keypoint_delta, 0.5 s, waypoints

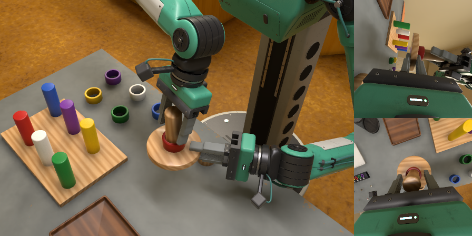R -9 587 521, -22 96 -16, -56 1 83, 60. L 39 646 511, -98 0 20, 0 -100 0, 15. Camera 791, 0 73 68, 100 0 0

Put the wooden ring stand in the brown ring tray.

R531495520440468462439466461 L500500500500514500500484500
